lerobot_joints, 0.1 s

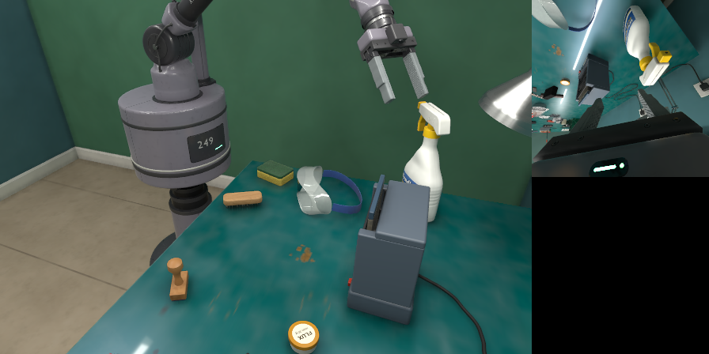R joints -18 42 70 -58 51 56, 724 99 311, 61 -31 -73, 42 91 -3, 75. Torso joints 110. Camera 1018 -638 556, -60 62 -51, 74 68 -4
{"j1.pos": -18.5, "j2.pos": 42.2, "j3.pos": 70.5, "j4.pos": -58.1, "j5.pos": 50.8, "j6.pos": 56.3, "grip.pos": 68, "t1.pos": 110.0}

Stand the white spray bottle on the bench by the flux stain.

{"j1.pos": -23.2, "j2.pos": 47.9, "j3.pos": 61.7, "j4.pos": -64.6, "j5.pos": 56.3, "j6.pos": 61.9, "grip.pos": 68, "t1.pos": 110.0}
